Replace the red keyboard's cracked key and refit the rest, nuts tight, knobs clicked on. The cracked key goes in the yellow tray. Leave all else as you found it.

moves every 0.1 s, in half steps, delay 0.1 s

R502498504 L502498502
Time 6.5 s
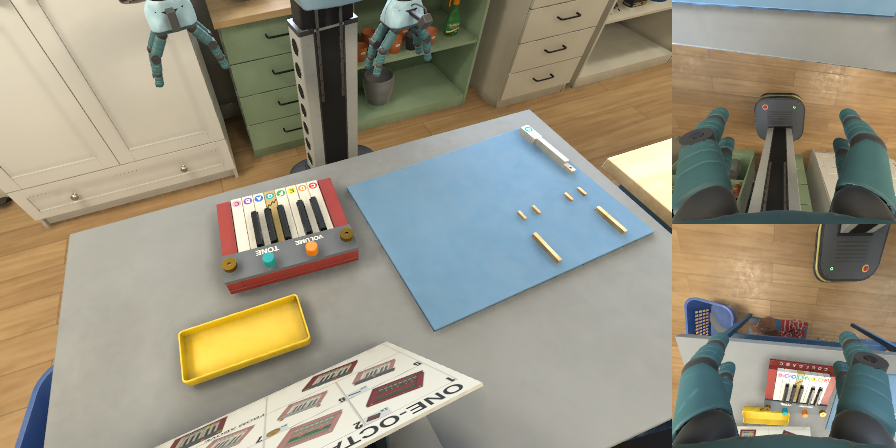C552 R422600427500600500590500543112t519434631i519566631m481566631r481434631e384577485 L530615454500600500410500457112t519566631i519434631m481434631r481566631e590571501

B501498500
B504492500
L500500502 B508484501
B512475501
B515467501
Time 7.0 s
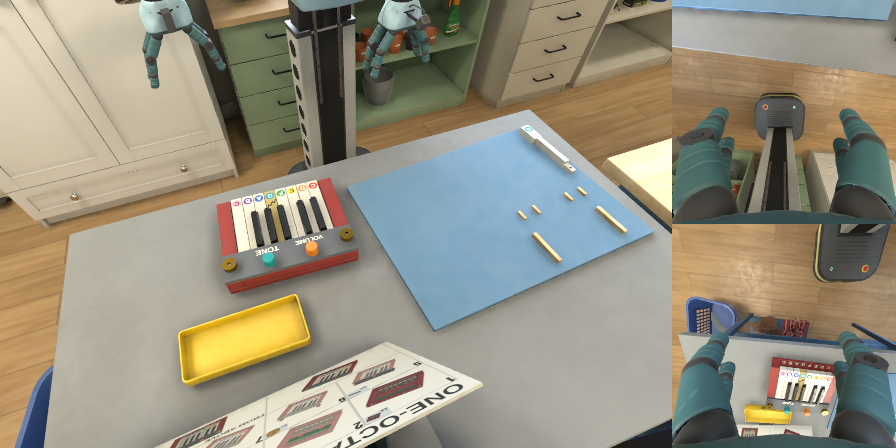C552 R420599424500600500590500543112t519434631i519566631m481566631r481434631e382577482 L528615451500600500410500457112t519566631i519434631m481434631r481566631e588571498

B519460501
R496500500 B522454502
B524449502
B526445502
B528441502
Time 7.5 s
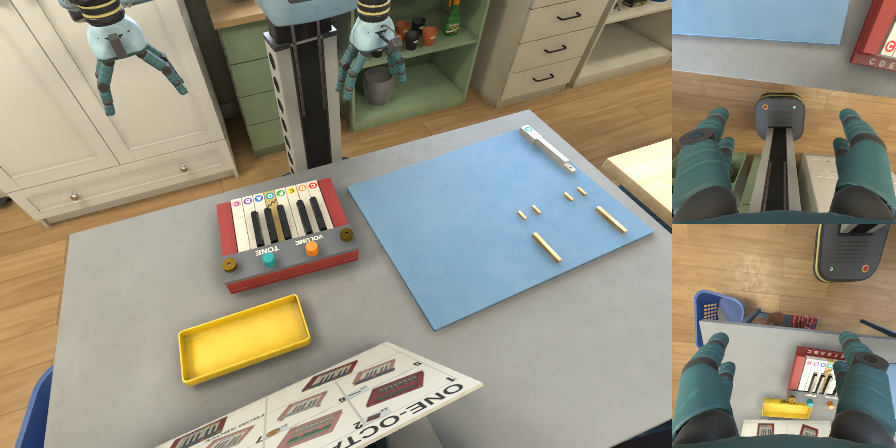C552 R404600403500600500590500543112t519434631i519566631m481566631r481434631e367577463 L512615430500600500410500457112t519566631i519434631m481434631r481566631e573571480

B529439502
B529439502
B529440502
B528441502
B526444502
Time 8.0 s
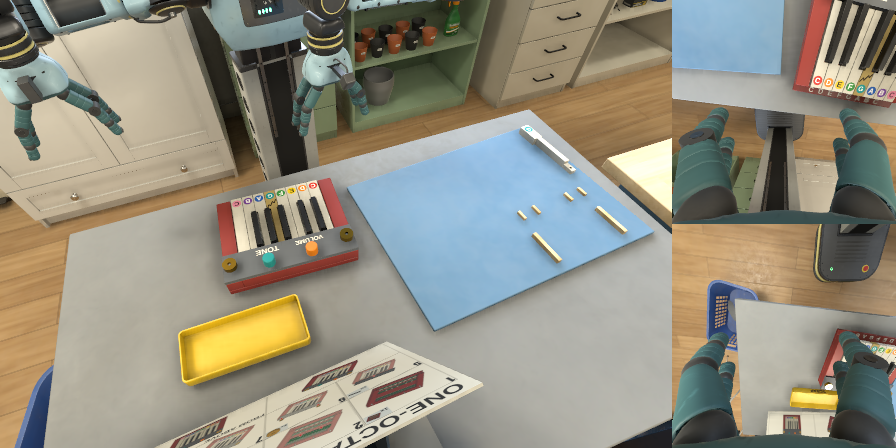C552 R382600375500600500590500544112t519434631i519566631m481566631r481434631e346577435 L490615403500600500410500456112t519566631i519434631m481434631r481566631e551571453

B524449502
B522454502
B519460501
B516466501
B512474501
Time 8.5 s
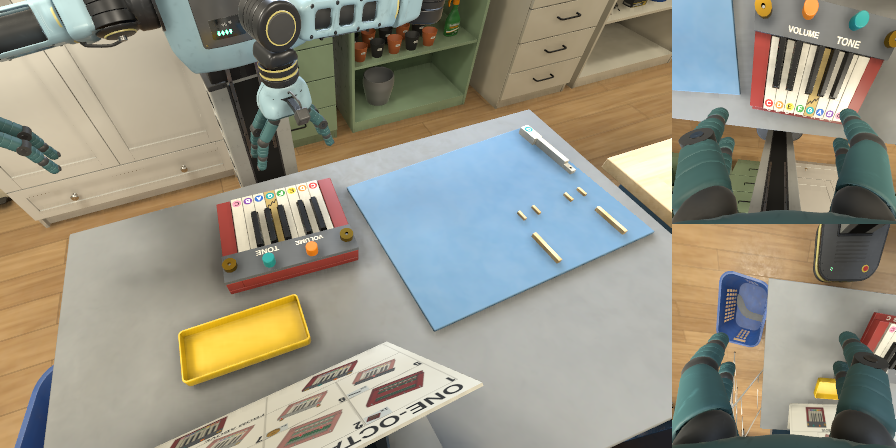C552 R366600353500600500590500545112t519434631i519566631m481566631r481434631e328577411 L473615382500600501410500456112t519566631i519434631m481434631r481566631e534571432

B508482501
L502498506 B504491500
hold
hold
R502498504
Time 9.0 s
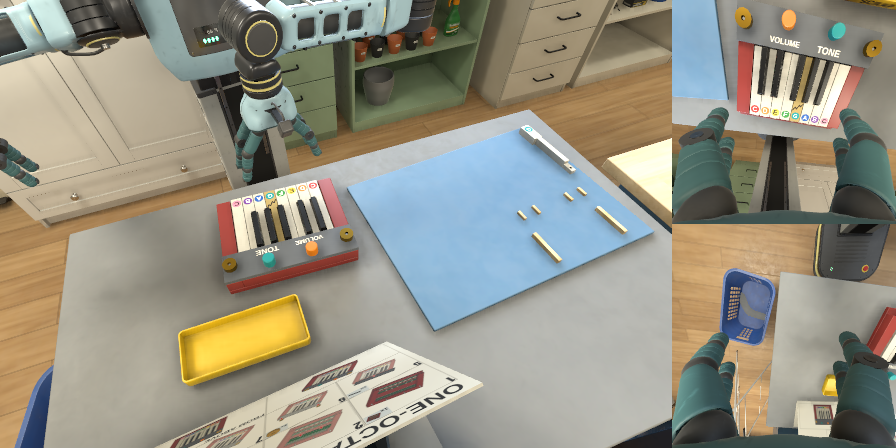C552 R362600348500600500589500545112t519434631i519566631m481566631r481434631e322577404 L469615377500600500411500455112t519566631i519434631m481434631r481566631e528571425

hold
hold
hold
hold
hold
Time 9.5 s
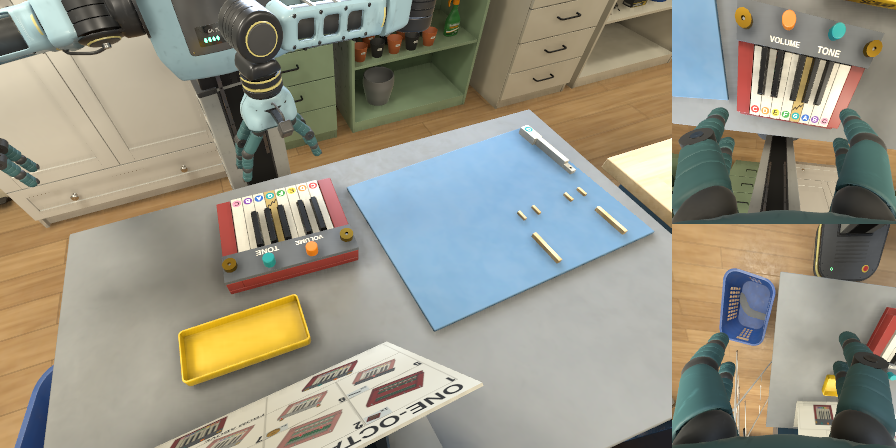C552 R362600347500600500589500545112t519434631i519566631m481566631r481434631e323577404 L469615377500600501411500455112t519566631i519434631m481434631r481566631e528571424

R502496504t500507500i500493500m500493500r500507500 L505510488502478502500t500493500i500507500m500507500r500493500
R500496502t500512500i500488500m500488500r500512500 L509522468506454504500t500488500i500512500m500512500r500488500
R500496502t500511500 L514538447510424508500t500488500i500512500m500512500r500488500
Rt500511499i500489499m500489499r500511499 L519548431510402510500t500489500i500511500m500511500r500489500
Rt500511500i500489500m500489500r500511500 L526554419509388512500t500489500i500511500m500511500r500489500
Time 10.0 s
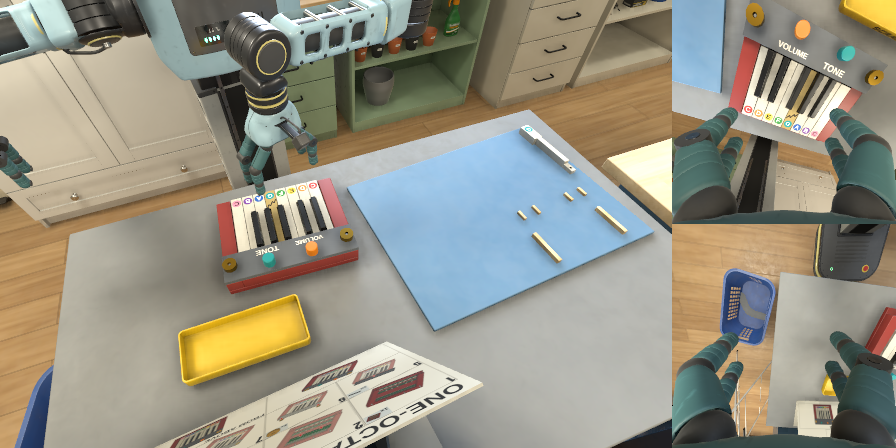C552 R362599347500600500589500545093t519446631i519555631m481555631r481445631e323577404 L470619371497600504426500432093t519554631i519445631m481445631r481555631e526573423

Rt500511500i500489500m500489500r500511500 L530558415507382514500t500489500i500511500m500511500r500489500
Rt500512500i500488500m500488500r500512500 L534558415503382516500t500489500i500511500m500511500r500489500
Rt500512500i500489500m500489500r500511500 L535556419499386516500t500489500i500511500m500511500r500489500
Rt500512500i500489500m500489500r500511500 L531546431497402514500t500489500i500511500m500511500r500489500
Rt500512500i500488500m500488500r500512500 L526536445498422510500t500488500i500511500m500511500r500489500
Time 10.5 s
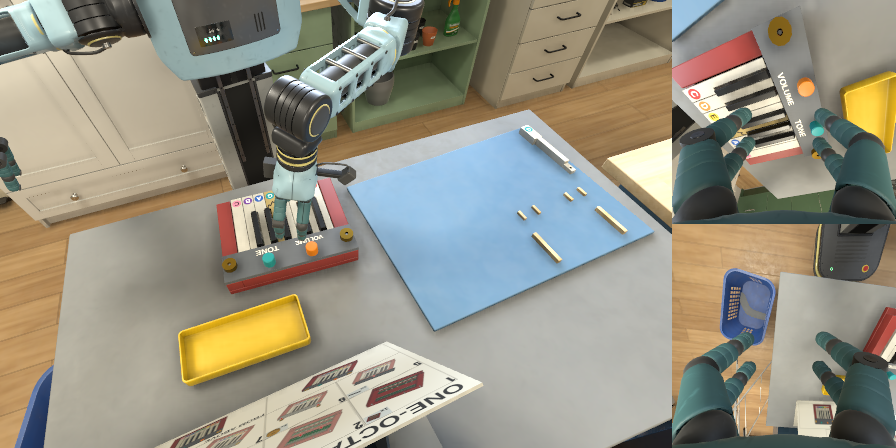C552 R362599347500600500589500545060t519463631i519539631m481539631r481461631e323577404 L476631353483599501500501400062t519538631i519460631m481460631r481540631e521579421

Rt500507500i500488500m500488500r500512500 L517522467496452506500t500489500i500512500m500512500r500488500
Rt500505500i500494500m500494500r500506500 Lt500495500i500510500m500510500r500490500
Rt500504500i500495500m500495500r500505500 Lt500496500i500506500m500506500r500494500
Rt500504499i500494499m500494499r500506499 L502498502498498500500t500497499i500504499m500504499r500496499
Rt500511497i500483495m500483495r500517495 Lt500491498i500511497m500511497r500489497
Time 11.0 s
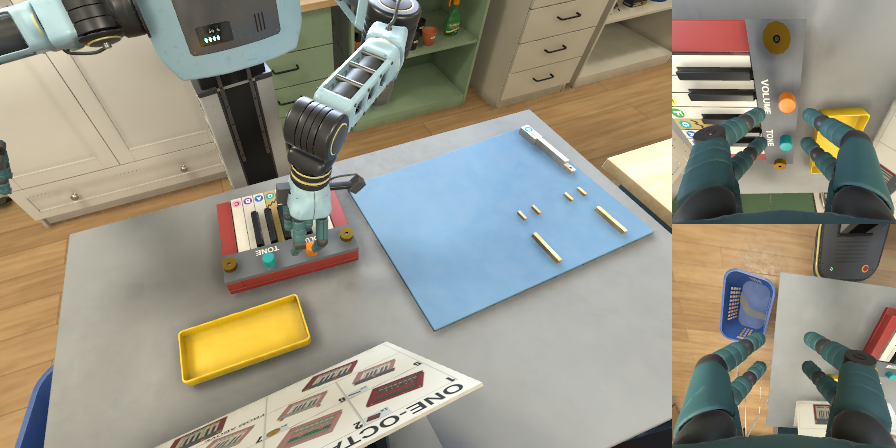C552 R362599348500600500589500545038t519474631i519528631m481528631r481472631e322577404 L479635347480598494527500404037t519526631i519473632m481473632r481527632e520582421

Rt500505499i500493498m500493498r500507498 Lt500499500i500502500m500502500r500498500
Rt500498501i500502501m500502501r500498501
Ri500507502m500507502r500493502 Lt500504501m500496501
R502496506 L502498506
hold
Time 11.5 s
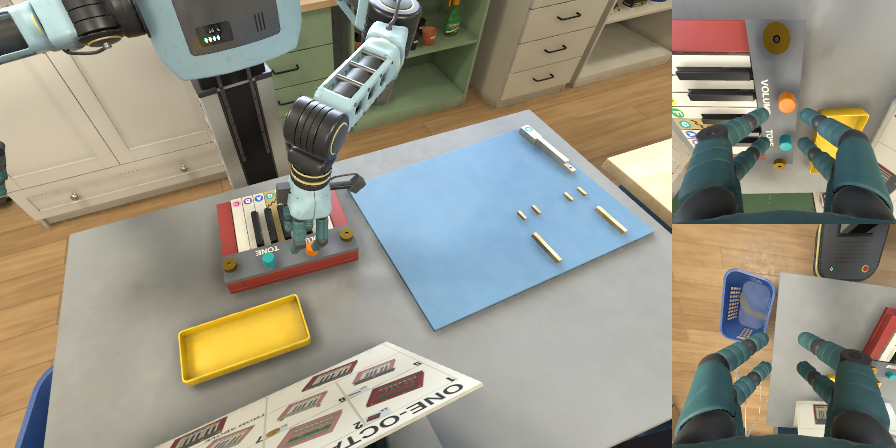C552 R362599348500600500589500545031t519476631i519523631m481523631r481477631e323577404 L479635347480598494528500404032t519524631i519476631m481476631r481524631e520582421

Li500499500
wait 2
R502500502
R506500498498502498500
R510504490492506496500
R519510481486512493500
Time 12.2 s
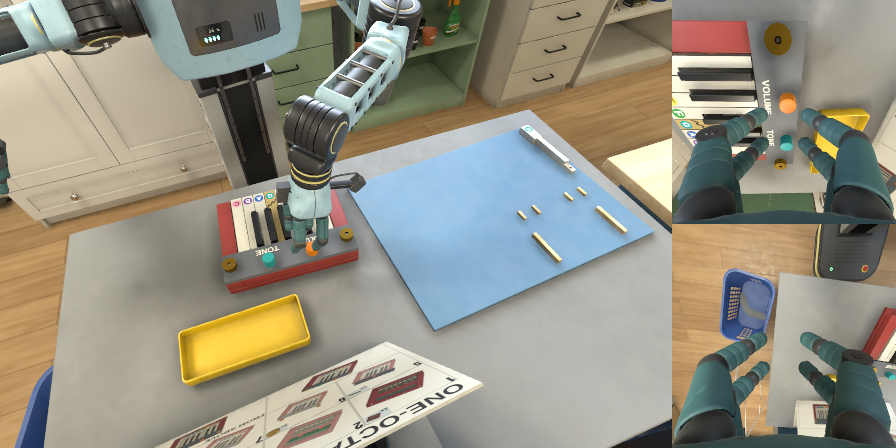C552 R362599348500600500590500545033t519475631i519525631m481525631r481475631e323577404 L479635347480598494528500404034t519525631i519475631m481475631r481524631e521582421

R527514471480518489500
R538518462477522485500
R546518452471528479500
R559518442465532470500e502518502
R571514435460534462500e502528504
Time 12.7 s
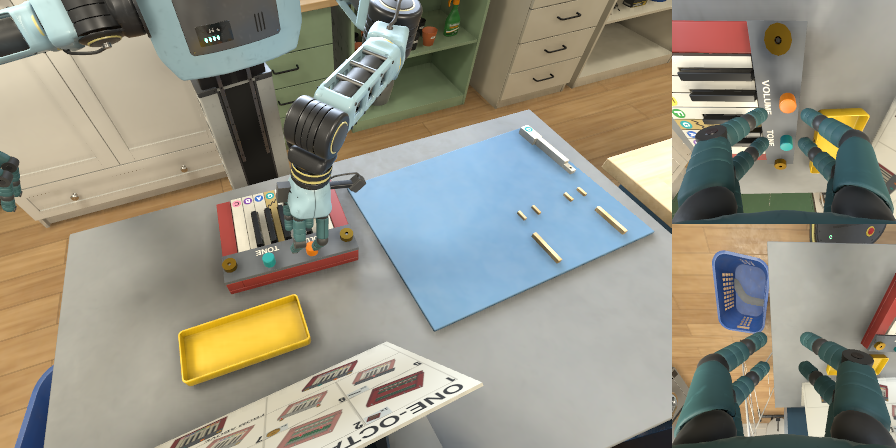C552 R368602340508599487594497533034t519475631i519525631m481525631r481475631e322578405 L479635347480598494528500404034t519525631i519475631m481475631r481524631e521582421

R583508430456534454500e502530504 L500498504
R597498428454534444500e502532506
R613484433455534434500e504536502
R629466441455530422500e508538498
R642448454456522410500e510544498
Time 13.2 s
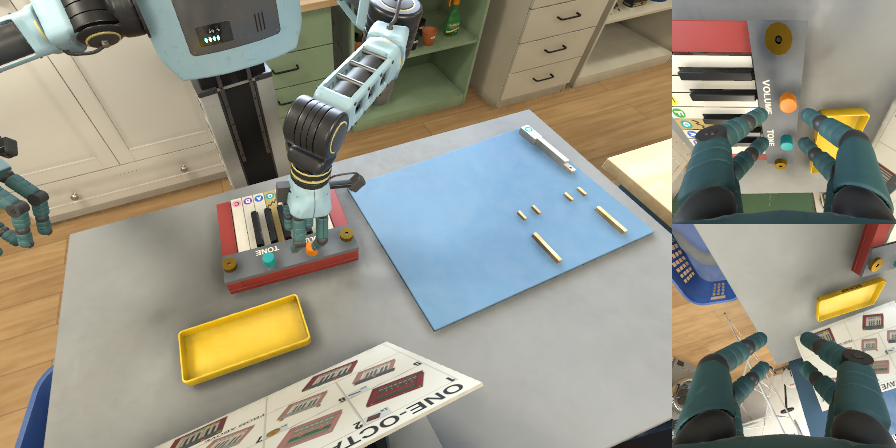C552 R387604325530584455595472513034t519475631i519525631m481525631r481475631e323583405 L479635347480598494528500404034t519525631i519475631m481475631r481524631e521582421

R651428470458512400500e512546497
R655408491461502392500e516552493
R648394506463492388500e523556487
R632396514463482394500e529556479
R610416513458476410500e533550471
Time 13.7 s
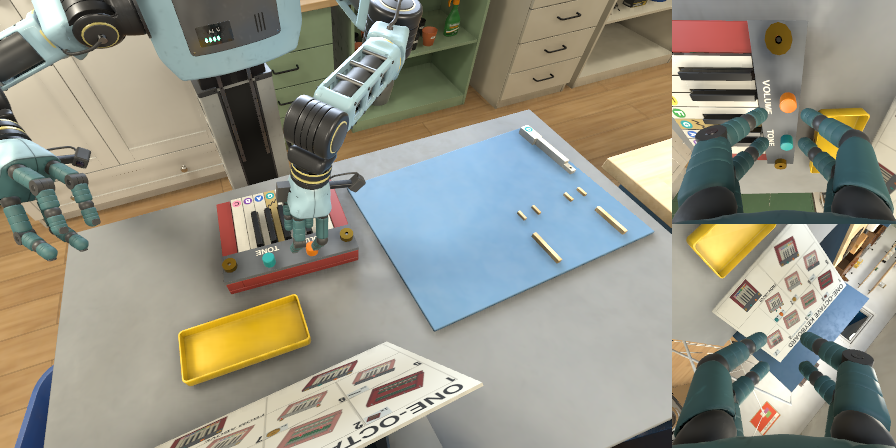C552 R418588317566534433559421519034t519475631i519525631m481525631r481475631e326591402 L479635347480598494528500404034t519525631i519475631m481475631r481524631e521582421

R590448510453472436500e538544466
R582486512448468460500e538534460
R585520524447462480500e540526456
R594550546446454496500e542516450
R607572579448440508500e544506446
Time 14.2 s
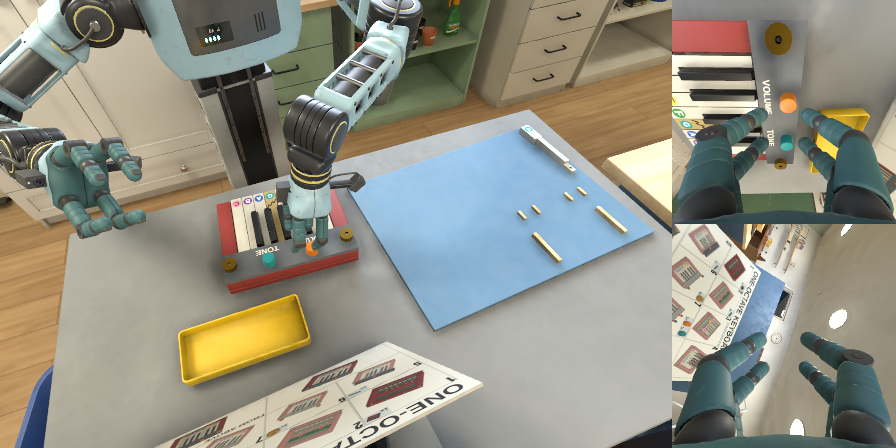C552 R438578319582480447514416552034t519475631i519525631m481525631r481475631e333601395 L479635347480598494528500404034t519525631i519475631m481475631r481524631e521582421

R613586609451426516500e549500442
R612584635459412522500e557492434
R600576650467404531500e561482431
R582564650474402541500e561468429
R558560641480406553500e563456429
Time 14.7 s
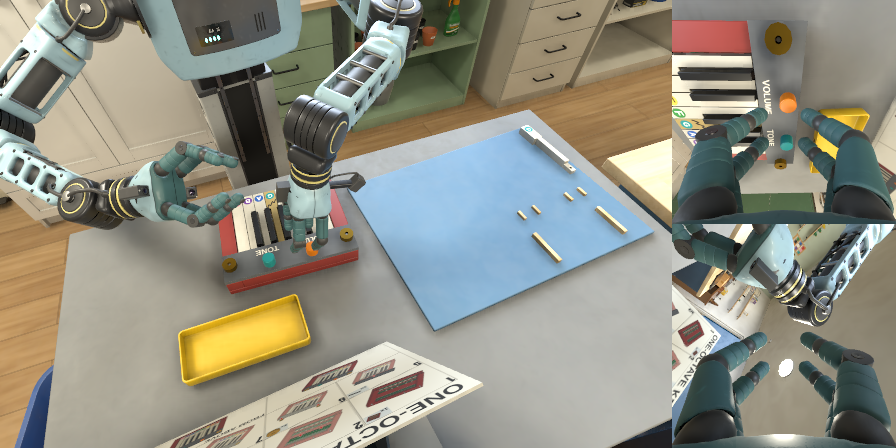C552 R461593341597477502484437576034t519475631i519525631m481525631r481475631e344602384 L479635347480598494528500404034t519525631i519475631m481475631r481524631e521582421

R535566620481414565500e565446431
R510574595481426577500e563438437
R487582566476438585500e558430444
R467582533468452591500e554424452
R452578502460464588500e550422460
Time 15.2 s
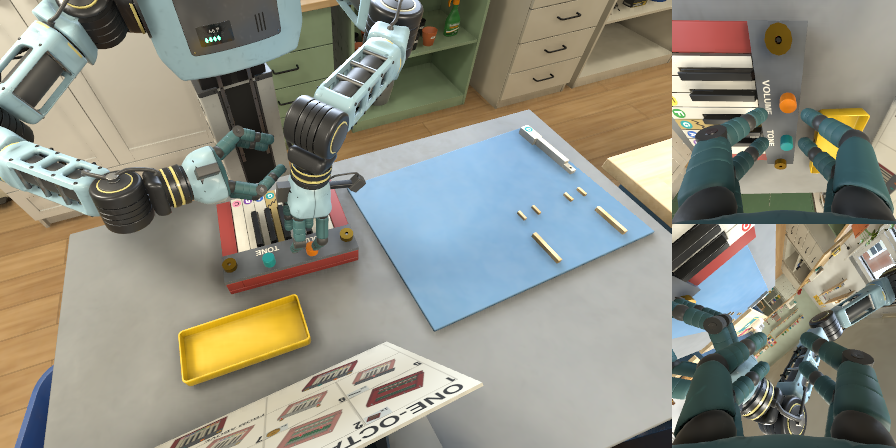C552 R467608366580522556468436570034t519475631i519525631m481525631r481475631e356592371 L479635347480598494528500404034t519525631i519475631m481475631r481524631e521582421

R445566474450474582500e543418468
R444552452441480570500e537418476
R449536434434482555500e533424481
R455520426430482543500e528426489
R463506422431480531500e520432495
